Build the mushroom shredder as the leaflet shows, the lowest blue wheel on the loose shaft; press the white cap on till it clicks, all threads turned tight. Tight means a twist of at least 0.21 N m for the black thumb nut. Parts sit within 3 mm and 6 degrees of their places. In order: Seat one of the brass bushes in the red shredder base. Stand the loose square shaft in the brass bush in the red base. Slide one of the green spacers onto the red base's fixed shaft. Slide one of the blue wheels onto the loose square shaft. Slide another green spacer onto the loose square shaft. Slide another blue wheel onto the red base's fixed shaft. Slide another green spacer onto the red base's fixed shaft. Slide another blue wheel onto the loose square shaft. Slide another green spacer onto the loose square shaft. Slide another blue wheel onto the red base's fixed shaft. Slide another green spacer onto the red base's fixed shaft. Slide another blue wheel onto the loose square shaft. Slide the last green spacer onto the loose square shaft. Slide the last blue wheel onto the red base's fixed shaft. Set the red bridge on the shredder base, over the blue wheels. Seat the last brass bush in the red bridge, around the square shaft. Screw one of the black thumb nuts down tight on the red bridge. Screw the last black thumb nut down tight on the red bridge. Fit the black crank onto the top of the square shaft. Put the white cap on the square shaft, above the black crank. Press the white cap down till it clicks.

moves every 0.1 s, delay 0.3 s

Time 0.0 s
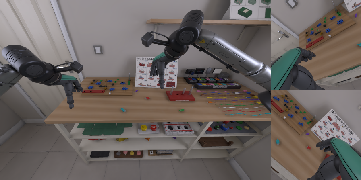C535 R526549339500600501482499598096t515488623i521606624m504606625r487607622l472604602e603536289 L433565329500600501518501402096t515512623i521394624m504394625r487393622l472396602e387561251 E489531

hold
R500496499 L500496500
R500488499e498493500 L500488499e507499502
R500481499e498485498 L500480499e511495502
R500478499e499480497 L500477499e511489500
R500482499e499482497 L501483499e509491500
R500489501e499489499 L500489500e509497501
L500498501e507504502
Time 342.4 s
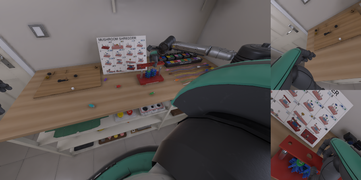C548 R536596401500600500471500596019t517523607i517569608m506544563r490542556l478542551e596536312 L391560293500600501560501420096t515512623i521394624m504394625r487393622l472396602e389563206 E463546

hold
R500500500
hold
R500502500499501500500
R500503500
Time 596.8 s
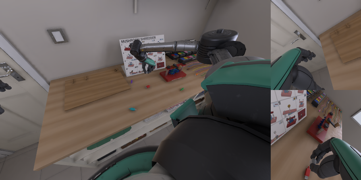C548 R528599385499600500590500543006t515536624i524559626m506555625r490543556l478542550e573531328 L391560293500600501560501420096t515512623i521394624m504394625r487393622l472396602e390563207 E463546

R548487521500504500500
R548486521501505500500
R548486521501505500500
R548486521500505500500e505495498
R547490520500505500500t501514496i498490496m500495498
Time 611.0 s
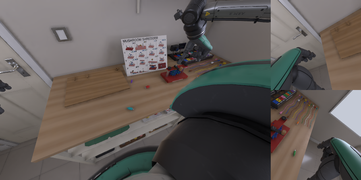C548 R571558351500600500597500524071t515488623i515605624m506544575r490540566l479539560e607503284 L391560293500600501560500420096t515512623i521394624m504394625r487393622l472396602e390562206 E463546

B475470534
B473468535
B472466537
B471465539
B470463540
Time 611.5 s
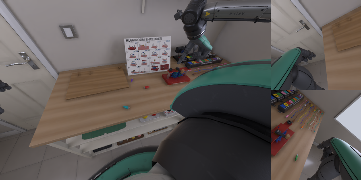C548 R571558351500600500597500524071t515488623i515605624m506544575r490540566l479539560e607503284 L391560293500600501560500420096t515512623i521394624m504394625r487393622l472396602e390562206 E463546

B469462541
B469461542
B469461543
B468461543
B468461543
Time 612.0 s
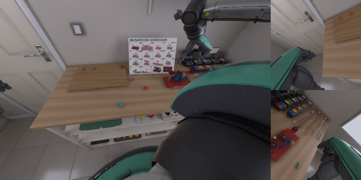C548 R571557351500600500597500524071t515488623i515605624m506544575r490540566l479539560e607503285 L391560293500600501560501420096t515512623i521394624m504394625r487393622l472396602e390562207 E463546

B468460543
B468461543
B468462542
B469462541
B470463540
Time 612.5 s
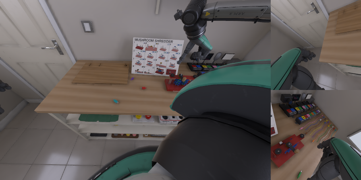C548 R571557351500600500597500524071t515488623i515605624m506544575r490540566l479539560e607503285 L391560293500600501560501420096t515512623i521394624m504394625r487393622l472396602e389562207 E463546

B471464539
B472466538
B474468536
B475470534
B476471531
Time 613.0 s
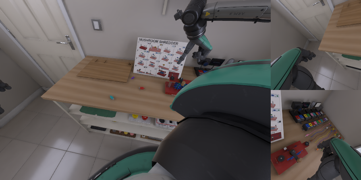C548 R571558351500600500597500524071t515488623i515605624m506544575r490540566l479539560e606503285 L391560293500600501560501420096t515512623i521394624m504394625r487393622l472396602e389562207 E463546

B478473529
B480476527
B482479524
B484481521
B486483518
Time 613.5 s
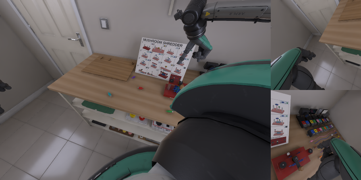C548 R571558351500600500597500524071t515488623i515605624m506544575r490540566l479539560e606503285 L391560293500600501560501420096t515512623i521394624m504394625r487393622l472396602e389562207 E463546

B488486515
B491490512
B493492509
B496495506
hold
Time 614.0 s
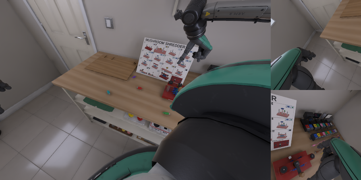C548 R571558351500600500597500524071t515488623i515605624m506544575r490540566l479539560e606503284 L391560293500600501560501420096t515512623i521394624m504394625r487393622l472396602e389562206 E463546

hold
hold
hold
hold
hold
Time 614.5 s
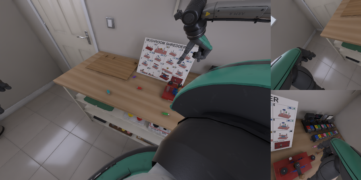C548 R571558351500600500597500524071t515488623i515605624m506544575r490540566l479539560e606503284 L391560293500600501560501420096t515512623i521394624m504394625r487393622l472396602e389562206 E463546

hold
R499501500501502501500
R499504501501505503500
R499507501502509506500
R499509502504514509500e500499498
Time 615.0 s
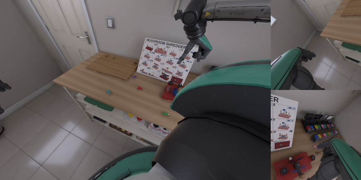C548 R571558351500600500597500524071t515488623i515605624m506544575r490540566l479539560e606503284 L391560293500600501560501420096t515512623i521394624m504394625r487393622l472396602e389562206 E463546

R499512502504518511500e500498498
R499514502504522513500e501500498
R498515502505527514500e501501498
R499516502505532515500e501501498
R500517503504537516500e502502498
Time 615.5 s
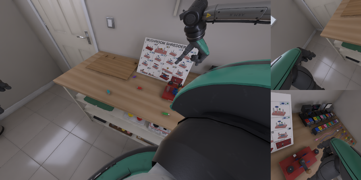C548 R570562352488599507599512504071t515488623i515605624m506544575r490540566l479539560e607503284 L391560293500600501560501420096t515512623i521394624m504394625r487393622l472396602e389562206 E463546

R500517503504541516500e502501498
R501517503502545516500e502501497
R503516503501549516500
R504516502499552515500
R505515502496554514500
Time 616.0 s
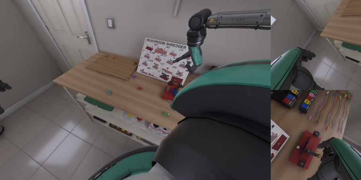C548 R569571354472591530576540449071t515488623i515605624m506544575r490540566l479539560e607504283 L391560293500600501560500420096t515512623i521394624m504394625r487393622l472396602e389562206 E463546

R506514503494556514500
R507512503493556513500
R508511503491555513500e503503495
R508509504489554513500e503505496
R508508505488552513500e502503497
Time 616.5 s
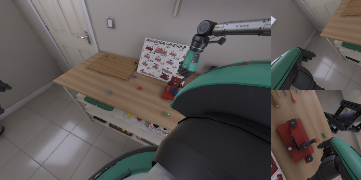C548 R572580356490586549487548413071t515488623i515605624m506544575r490540566l479539560e608504282 L391560293500600501560501420096t515512623i521394624m504394625r487393622l472396602e389562206 E463546

R508507505488550512500e502501496
R508505506488546511500e502501496
R508503506488541511500e501501497
R509502507489537511500e501502497
R508502507491532509500e501501497
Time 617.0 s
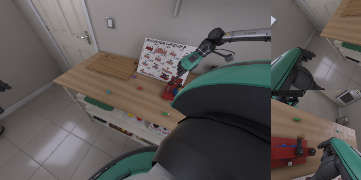C548 R577585357511595529409522464071t515488623i515605624m506544575r490540566l479539560e609506280 L391560293500600501560501420096t515512623i521394624m504394625r487393622l472396602e389562206 E463546

R507501506492526508500e501501497
R506500504494521507500e501500498
R505500503496515505500e501500498
R503500502498508502500e500499499
R501500501499503501500
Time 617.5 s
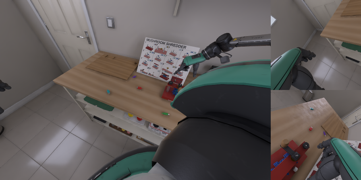C548 R581587360504600504404503527071t515488623i515605624m506544575r490540566l479539560e610506279 L391559293500600501560501420096t515512623i521394624m504394625r487393622l472396602e389562206 E463546

hold
hold
hold
R500503500500500499500t500506501i500496501
R500505500t500512501i500490501
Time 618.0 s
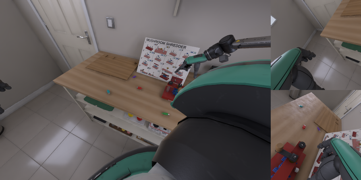C548 R583587361500600500409500541071t515488623i515605624m506544575r490540566l479539560e610506278 L391560293500600501560501420096t515512623i521394624m504394625r487393622l472396602e389562206 E463546

Rt500514501i500488501
Rt500511501i500491500
Ri499490500
R500500499t500504499i500490500
Rt500508499i500490499
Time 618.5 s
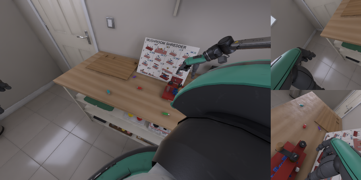C548 R583588361500600500409500541052t515501626i515592626m506544575r490540566l479539560e610506279 L391560293500600501560501420096t515512623i521394624m504394625r487393622l472396602e389562206 E463546

Rt500510500i500490500
Rt500510500i500488500
Rt500510500i500495500
Rt500509500i500495500
Rt500499499i500496499m500500499
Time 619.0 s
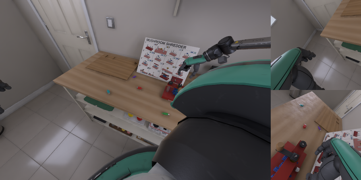C548 R583588361500600500409500541033t515512625i515577626m506544575r490540566l479539560e610506279 L391560293500600501560501420096t515512623i521394624m504394625r487393622l472396602e389562206 E463546

Rt501503499i501490498m500500498r500500499l500501499
Rt500503500i500499500m500499500r499500500l500501500
Rt500504500i500499500
R500501501499500501500t500499500i499504501m500500501r500500501l500500501
R501504501495500502500t500501500i499500500
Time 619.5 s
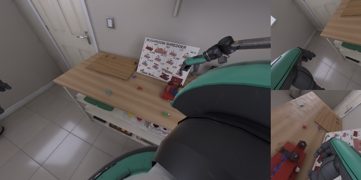C548 R583588361500600500409500541020t515520624i516566624m506544573r490540565l479539559e610506279 L391560293500600501560501420096t515512623i521394624m504394625r487393622l472396602e389562206 E463546

R501508502492500503500t500506499i500495499m500501499r500500499l501500499
R501510503491499504500t500501500i500501500m500501500r500499500l501500500
R502510503490499505500t500500501r500499500
R502510502490500505500m500500501r500500501
R501510502490500504500
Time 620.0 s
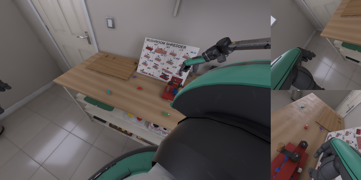C548 R583591361497600492409501541015t515525624i515566625m506544574r490540566l479539559e610508282 L391560293500600501560501420096t515512623i521394624m504394625r487393622l472396602e389562206 E463546

R501510502490500504500
R501510503490499504500
R502511503490499504500
R502511502491500505500t500500499
R502511502491500505500
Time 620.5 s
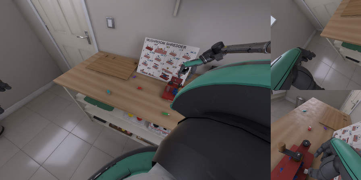C548 R583596362488596473409500541018t515523625i515570625m506544575r490540567l479539560e608516292 L391560293500600501560501420096t515512623i521394624m504394625r487393622l472396602e389562206 E463546

R501513502491500504500
R501519501493500502500
R501523501496500501500
R500524501
R500522500
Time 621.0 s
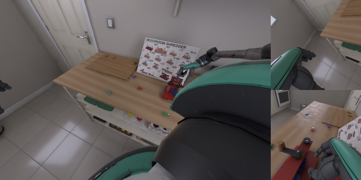C548 R584603362481588457409500540018t515523624i515570625m506544575r490540567l479539560e604526302 L391560293500600501560501420096t515512623i521394624m504394625r487393622l472396602e389562206 E463546

R500520499500500500500
R500516500
hold
R500502500
hold
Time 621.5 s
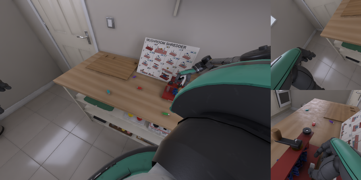C548 R584615362480587454408500540018t515523624i515570625m506544575r490540567l479539560e600534307 L391560293500600501560501420096t515512623i521394624m504394625r487393622l472396602e389562206 E463546

hold
R500500500500499500500
R499500500
R499501500500499500500
R500501499500498500500
R500501499
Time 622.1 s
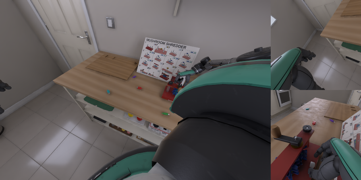C548 R584616362480587454408500540018t515523624i515570625m506544575r490540567l479539560e600536308 L391560293500600501560501420096t515512623i521394624m504394625r487393622l472396602e389562206 E463546

R499501499500498500500
R499501499
R499501499500498500500
R500502499
R499502500500498500500
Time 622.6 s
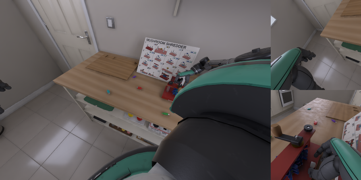C548 R584617362482587454407500537018t515523624i515570625m506544575r490540567l479539560e599537309 L391560293500600501560501420096t515512623i521394624m504394625r487393622l472396602e389562206 E463546

R499502499
R499502499500499500500
R500502499500499500500
R500504500
R500505500
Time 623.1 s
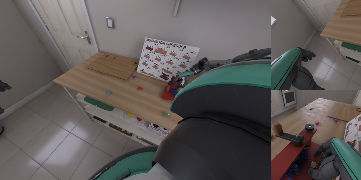C548 R584618362483587453406500534018t515523624i515570625m506544575r490540567l479539560e598538309 L391560293500600501560501420096t515512623i521394624m504394625r487393622l472396602e389562206 E463546

R500505500
R500505500
R500505500
R500505500
R499499499
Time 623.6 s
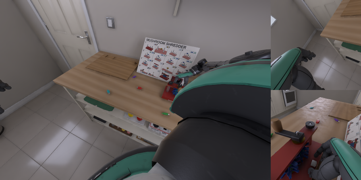C548 R584620362483587453406500533018t515523624i515570625m506544575r490540567l479539560e597540310 L391560293500600501560501420096t515512623i521394624m504394625r487393622l472396602e389562206 E463546

R499499499t498500501
hold
hold
hold
hold
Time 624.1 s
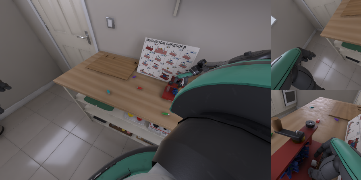C548 R584621362483587453406500533018t516524624i515570625m506544575r490540567l479539560e597540310 L391560293500600501560501420096t515512623i521394624m504394625r487393622l472396602e389562206 E463546

Rt500505500i500496500
Rt500506500
Rt500506500i500496500
Rt499506500i500496500
Rt499505499i500496500
Rt499506499i500495500
Rt499505500i500495500
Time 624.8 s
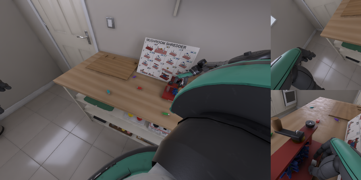C548 R584621362483587453406500533010t516529625i515566625m506544574r490540567l479539560e597540310 L391560293500600501560501420096t515512623i521394624m504394625r487393622l472396602e389562206 E463546

Ri500497500
Rt500503499i501496499m500500499r500500499
Rt500507497i501491497m500500497r500500497l500500498
Rt501512495i502487495
Rt500508497i501492497m500500497r500500497l501500497
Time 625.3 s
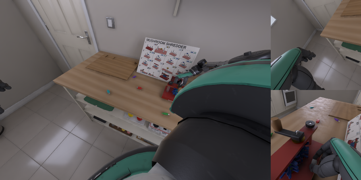C548 R584621362483587453406500533003t516534625i515562626m506544574r490540567l479539560e597540310 L391560293500600501560501420096t515512623i521394624m504394625r487393622l472396602e389562206 E463546

Rt500504499i501497499m500500497r500500497
Rm500500497r500500497l500500498
Rm500500497r500500497l500500498
Ri500496499m500500497r500501498l500500498
hold
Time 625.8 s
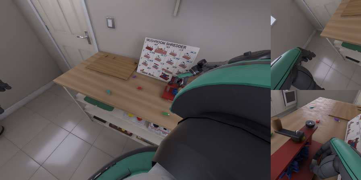C548 R584621362483587453406500533003t516534624i516561625m506544570r490540562l479540556e597540310 L391560293500600501560501420096t515512623i521394624m504394625r487393622l472396602e389562206 E463546

R500498500
R500493500m500500499r500501499l500501499
R500487500t500505499i501495499
R500482499500500499500
R500478499501500499500
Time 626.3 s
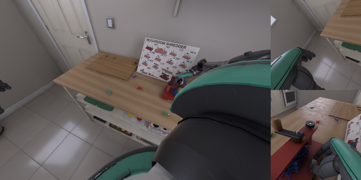C548 R584620362483587453406500533003t516534624i516561625m506544567r490541560l479540554e597540310 L391560293500600501560501420096t515512623i521394624m504394625r487393622l472396602e389562206 E463546

R500473499503500499500
R500469499505500498500
R500467499505500498500
R500467499505500499500
R500468499505500499500
